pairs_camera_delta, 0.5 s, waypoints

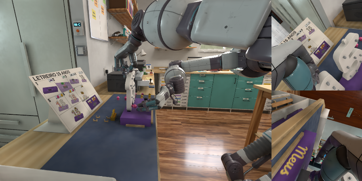R 25 86 684, -93 30 19, -11 26 -96, 13, tips 21 34 153, 23 82 155, 9 53 89. L -54 -75 661, -1 96 27, 85 15 -51, 0, tips 30 -55 100, 26 -60 154, 8 -55 93. Base. Camera 354, 0 -96 -27

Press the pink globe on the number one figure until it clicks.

R: position x=-19 y=+2 z=-4 rotation rx=+0.0 ry=+0.1 rz=+0.0 thumb thumb_x=+1 thumb_y=+1 thumb_z=+0 index index_x=+0 index_y=-1 index_z=+0 middle middle_x=+0 middle_y=+1 middle_z=+4 | L: position x=+0 y=+0 z=+0 rotation rx=-0.2 ry=+0.4 rz=+0.1 thumb thumb_x=+1 thumb_y=+0 thumb_z=+0 index index_x=+0 index_y=+0 index_z=+0 middle middle_x=+0 middle_y=+0 middle_z=+0 | base forward=+0 left=+0 turn_left=+0.0
